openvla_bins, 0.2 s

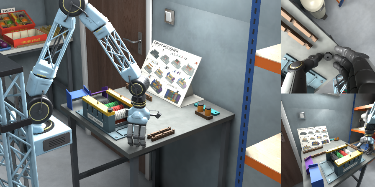R -7 218 2204, 0 92 40, -24 39 -89, 35, tips 0 -30 175, 30 28 178, 0 28 178, -30 28 178. Base. Camera 1104, 0 -92 -40

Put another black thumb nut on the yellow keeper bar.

128 128 128 128 128 128 48 128 131 128 128 124 128 128 124 128 128 124 128 128 128 128
